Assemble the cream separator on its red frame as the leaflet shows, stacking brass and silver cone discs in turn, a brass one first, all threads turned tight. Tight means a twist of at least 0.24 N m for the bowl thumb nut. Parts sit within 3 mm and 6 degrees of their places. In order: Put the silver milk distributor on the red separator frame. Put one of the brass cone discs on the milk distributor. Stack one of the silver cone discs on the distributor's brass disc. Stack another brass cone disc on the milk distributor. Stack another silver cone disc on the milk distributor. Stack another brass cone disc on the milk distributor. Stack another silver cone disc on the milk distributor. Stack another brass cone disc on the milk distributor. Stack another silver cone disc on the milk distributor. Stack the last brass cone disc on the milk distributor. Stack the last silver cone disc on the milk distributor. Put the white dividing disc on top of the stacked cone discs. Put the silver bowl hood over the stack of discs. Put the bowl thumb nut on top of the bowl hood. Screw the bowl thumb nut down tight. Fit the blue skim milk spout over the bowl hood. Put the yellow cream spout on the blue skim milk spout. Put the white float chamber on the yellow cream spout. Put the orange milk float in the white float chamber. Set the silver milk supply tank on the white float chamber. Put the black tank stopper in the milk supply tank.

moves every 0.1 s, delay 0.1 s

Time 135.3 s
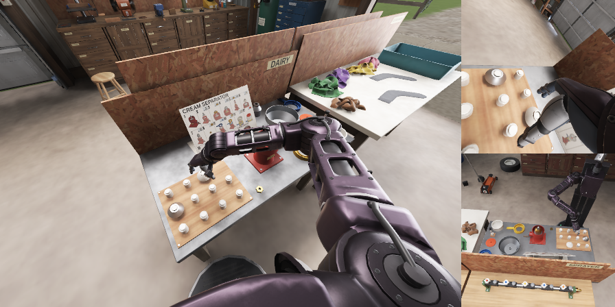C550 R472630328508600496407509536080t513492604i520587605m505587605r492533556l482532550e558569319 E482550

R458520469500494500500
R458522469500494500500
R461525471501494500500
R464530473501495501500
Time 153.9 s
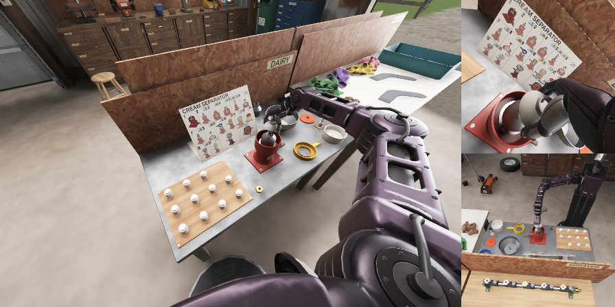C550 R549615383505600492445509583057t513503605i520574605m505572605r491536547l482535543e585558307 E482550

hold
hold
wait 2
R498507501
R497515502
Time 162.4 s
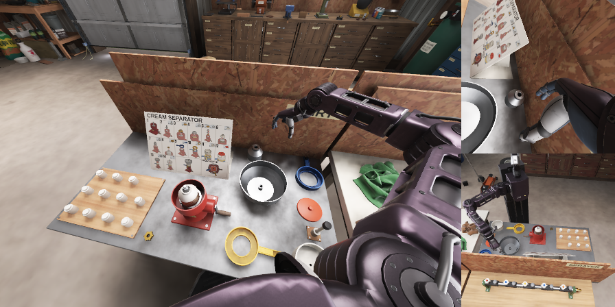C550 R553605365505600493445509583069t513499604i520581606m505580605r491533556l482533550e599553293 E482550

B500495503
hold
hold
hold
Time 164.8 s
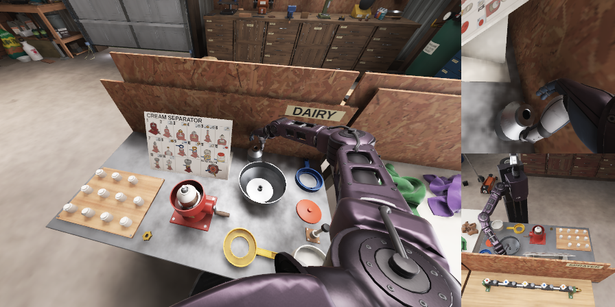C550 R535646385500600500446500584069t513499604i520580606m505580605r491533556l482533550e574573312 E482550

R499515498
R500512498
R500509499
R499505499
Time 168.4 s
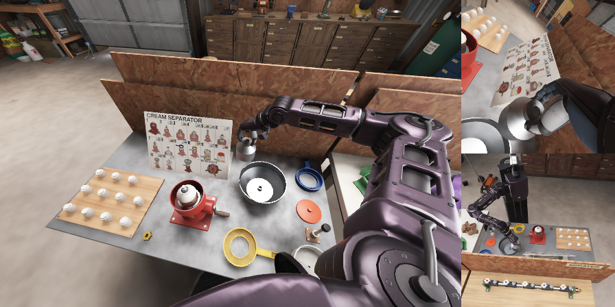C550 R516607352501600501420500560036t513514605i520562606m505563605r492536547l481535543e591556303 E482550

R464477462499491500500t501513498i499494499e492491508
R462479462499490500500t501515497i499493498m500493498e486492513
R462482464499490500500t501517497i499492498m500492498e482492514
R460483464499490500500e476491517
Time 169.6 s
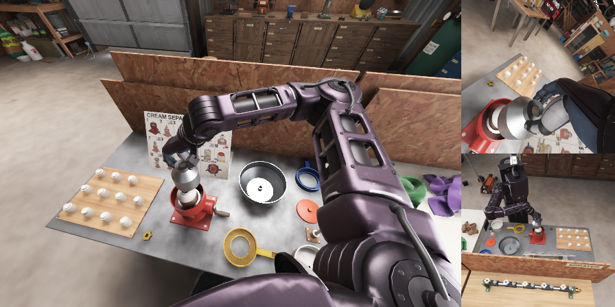C550 R465591312501600500403501524035t512514604i520562605m505562606r492536547l481535543e555547322 E482550

R491507495t501512498m500494498
hold
Rt501513498
hold
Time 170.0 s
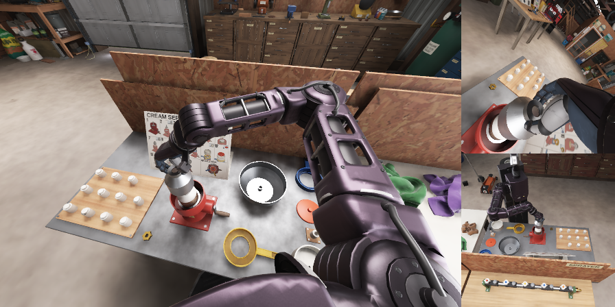C550 R461593310500600500402500521036t513514605i520562605m505562605r492536547l481535543e549549323 E482550

Rt501515497i499493499m500493498
hold
hold
R500507498501500500500m500492498
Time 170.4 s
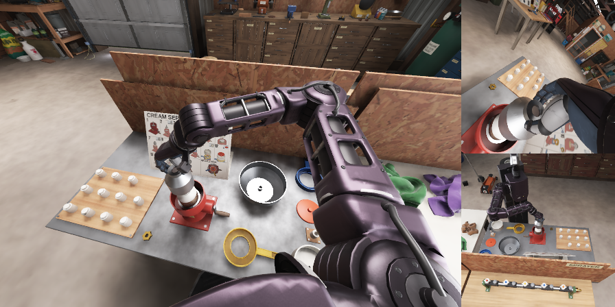C550 R462593310500600500402500521035t513514604i520562605m505563605r492536547l481535543e549549323 E482550

R500515497502500500500
R500520497
R500521498
R499522498
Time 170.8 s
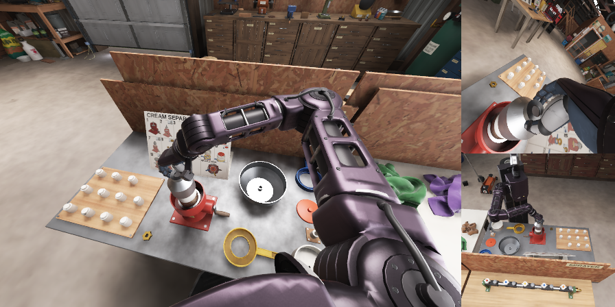C550 R462600310500600502402500521035t513514604i520562605m505563605r492536547l481535543e549552323 E482550

R499521499501500500500
R500522499e499512499
R500522499e499510499
R499521498e500512499
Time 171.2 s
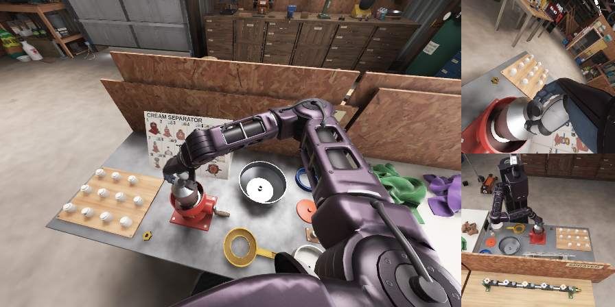C550 R462610310500600502402500521035t513514604i520562605m505563605r492536547l481535543e549559323 E482550

R499520498
R499517499
R500513499
R500510499
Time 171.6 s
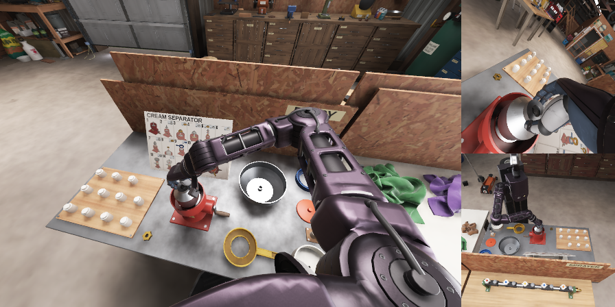C550 R462618310500600502402500521035t513514604i520562605m505563605r492536547l481535543e549564322 E482550

R499507499
hold
hold
R500500499
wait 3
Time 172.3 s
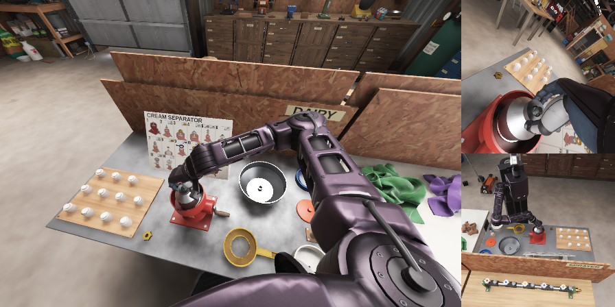C550 R462621310500600502402500521035t513514604i520562605m505563605r492536547l481535543e549566322 E482550

Rt501507499i500497499m500496499
Rt499500500i500499500m500499500
Rt500498500i500502500m500502500
Rt500496500i500504500m500504500
Rt500490500i500512500m500511500r500500501l500500501
Rt500489500i500513500m500512500r500499504l501498504
Rt500493500i500509500m500509500r500499503l500499503
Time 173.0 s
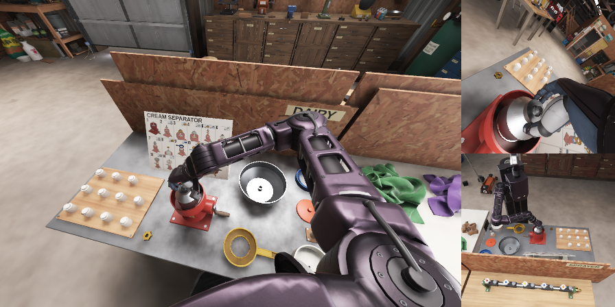C550 R462621310500600502402500521055t512505605i520573606m505572606r492535549l482535544e549566322 E482550

Rt500498500i500503500m500503500r500499505l501498504
R499500499l500499503
Rr500500503l500499503
hold
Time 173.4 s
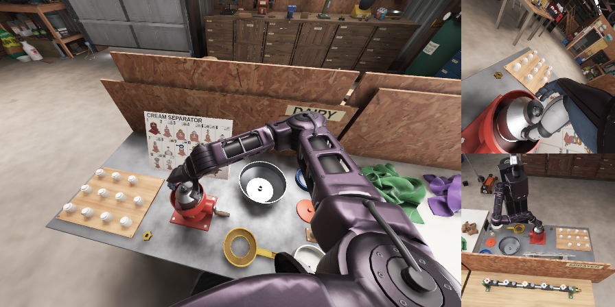C550 R462621310500600502402500521061t512502605i520576606m505576606r492534553l482533548e549567322 E482550

Rr500500502l500500501
hold
Rl501500501
Rr500499501
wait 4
R500491499
R499482498
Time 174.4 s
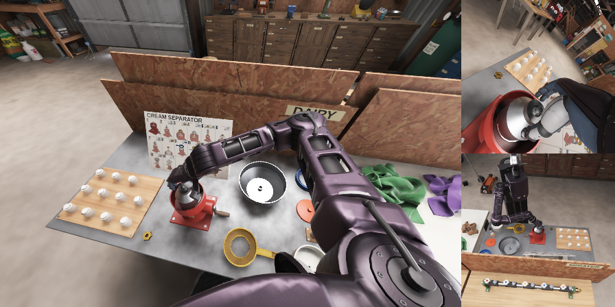C550 R462621310500600502402500521060t512503605i520576606m505575606r492534556l482533550e549567322 E482550

R495478496500501499500
R489481493
R478492487500503500500
R467503480499504500500
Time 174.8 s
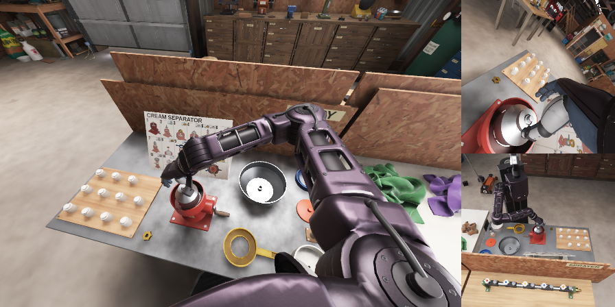C550 R459613308501600502403500522060t512503605i520576606m505575606r492534556l482533550e546562323 E482550

R461515475499505500500
R459523474500505500500e451520492
R460528475500505501500e452523487
R462532476500505501500
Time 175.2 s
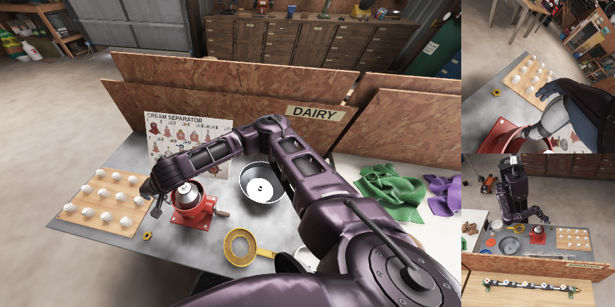C550 R443620298501600501404501529060t512503605i520576606m505575606r492534556l482533550e528568321 E482550

R465536477500506500500
R467539479500506500500
R470542481500505501500e474542470
R473545483500505501500e482552462
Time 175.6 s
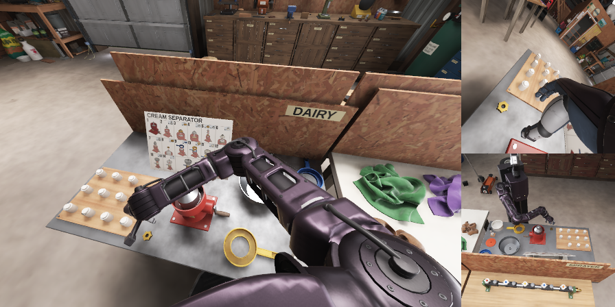C550 R428636289501600500407501537060t512503605i520576606m505575606r492534556l482533550e511581312 E482550

R480547487500505501500e490553458
R486546490501505501500e495546459
R492538493501504501500e498532468
R497527497e500520479
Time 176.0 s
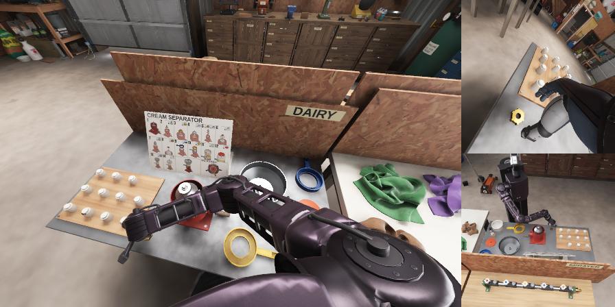C550 R420655284501600499410501544060t512503605i520576606m505575606r492534556l482533550e505601296 E482550

R500515500
R500505500500501501500
hold
hold
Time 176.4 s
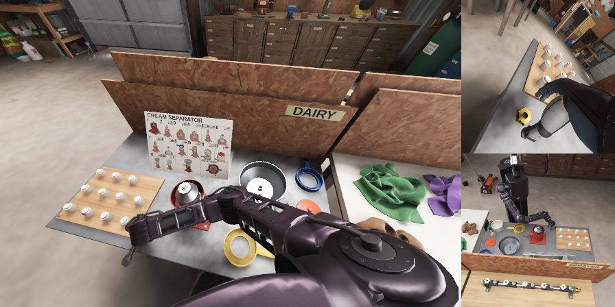C550 R419660283500600500411500545060t512503605i520576606m505575606r492534556l482533550e505606290 E482550

hold
hold
R501500500
hold
hold
R500500500
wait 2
R500500500
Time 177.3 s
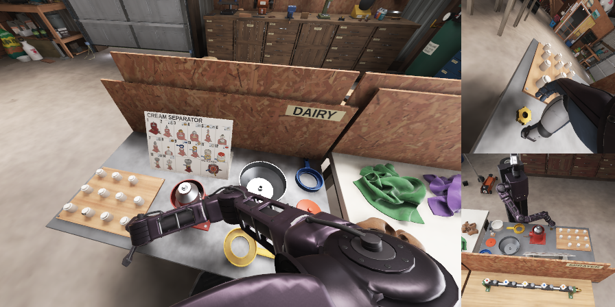C550 R419660284500600500411500545060t512503605i520576606m505575606r492534556l482533550e505606290 E482550

Rt500497500i498504500m499490497
Rt500492500i495509500m499470483
Rt500489499i494511499m500465468
Rt501490499i495508498m501474465
hold
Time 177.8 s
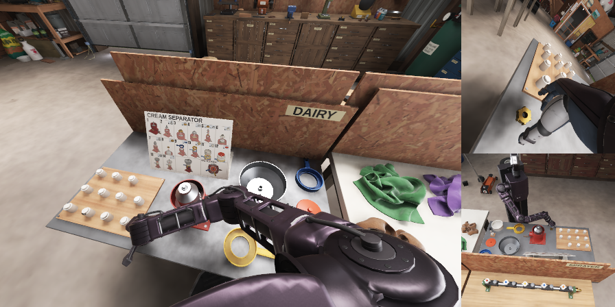C550 R419660284500600500411500545058t512494604i515586605m504542582r492534556l482533550e505606290 E482550

Ri499502499
Rt500499500m500499494
hold
hold
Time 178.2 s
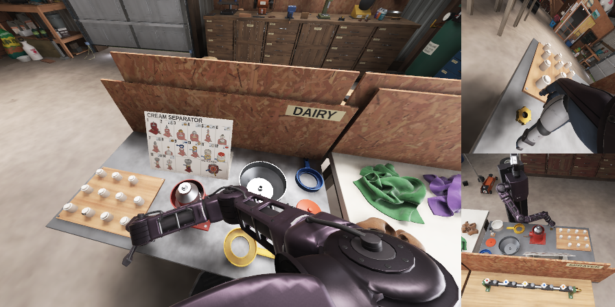C550 R419660284500600500411500545060t513489603i513586605m505537564r492534556l482533550e505606290 E482550

R500508499t500509501i500490500
R500515499501499500500t500514501i500488500
R500517499i500488500
R500516499
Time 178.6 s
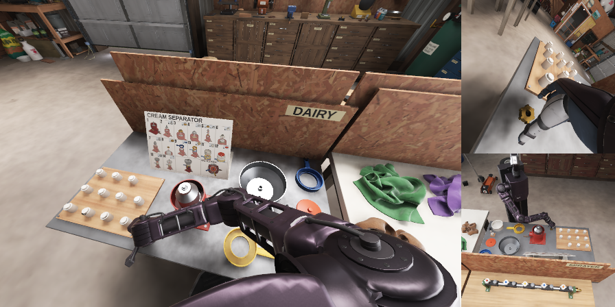C550 R419664284500600500411500545044t513499606i513576605m505537563r492534556l482533550e505607289 E482550

R500513499t500506499i500496500
R500510500t500501500i500493500m500500499r500500499
Rt500504500i500498500e500504494
R500502499t500504500i500496500
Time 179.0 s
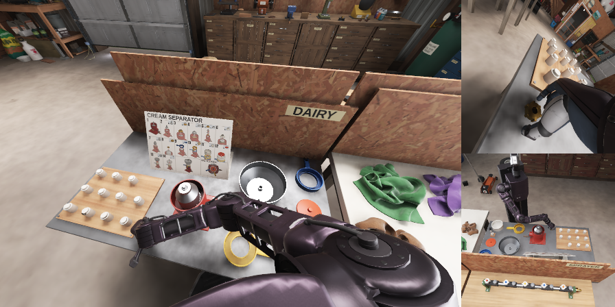C550 R419669284500600500411500545035t513505605i513569605m505537562r492534556l482533550e505609287 E482550

Rt500503500i500502500
Rt500504500i500494500
Rt500511500i500488500
Rt500511500
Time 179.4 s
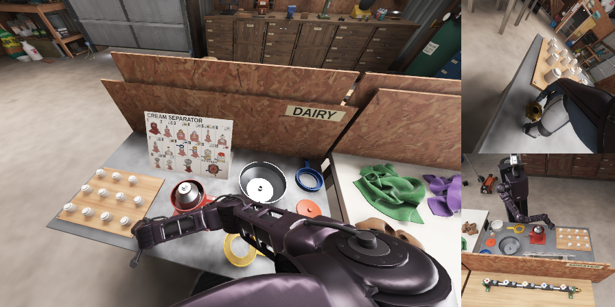C550 R419670283500600501410500545029t513510605i513567605m505537562r492534555l482533550e505610285 E482550

Rt500511500i500489500
Rt500508500i499500500
Rt500502499i500496499l500500499
Rt500506498i501492497m500500498r500500498l500500498
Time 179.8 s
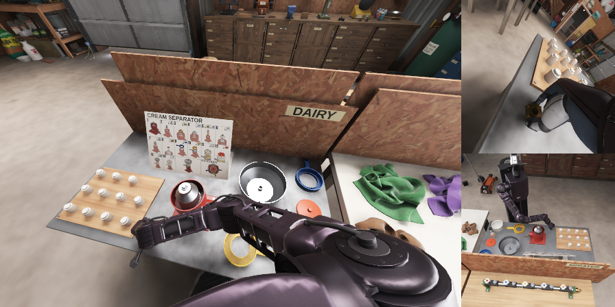C550 R419670283500600501410500545016t513519605i513559606m505537562r492534555l482533550e505610286 E482550

Rt501507497i502487496m500500497
Rt501509498i502489497r500500497l501500498
Rt501510498i501491498m500500497l501500498
Rt500506499i500495499r500500498
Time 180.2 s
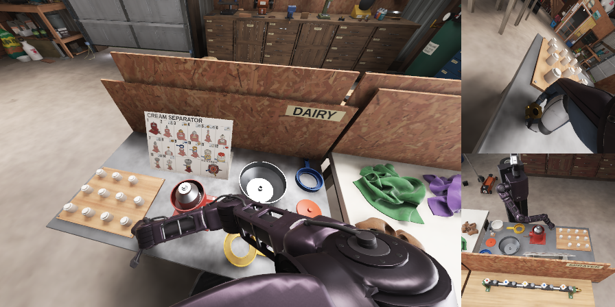C550 R419670283500600501410500545015t513518604i514556604m505537559r492533553l483533548e505610285 E482550

Rt500505500i500496500m500500497r500500498l500500498
hold
Rr500501499l500501499
hold
R500500500
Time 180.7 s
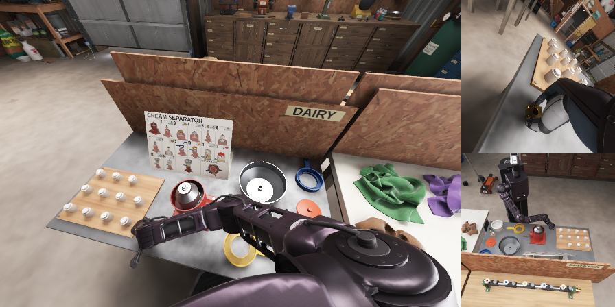C550 R419670283500600500410500545016t513518605i513557605m505537556r492534550l483534545e505610285 E482550

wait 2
R500492500500499500500
R500483500500497500500
R501476501500491500500
R503471501500486499500
